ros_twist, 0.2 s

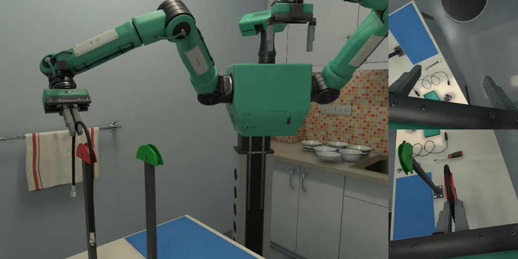R 535 -658 387, 52 37 -77, 58 -82 0, 6. L 422 -52 611, 0 0 -100, 0 100 0, 110. Camera 1281 -402 499, -99 7 -15, 7 100 0

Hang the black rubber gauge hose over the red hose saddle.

right_twist: {linear: {x: -0.040, y: -0.033, z: -0.099}, angular: {x: 0.26, y: -0.39, z: 0.00}}
right_gripper: {position: 0.000}
left_twist: {linear: {x: 0.000, y: 0.000, z: 0.000}, angular: {x: 0.00, y: 0.00, z: 0.00}}
left_gripper: {position: 0.110}
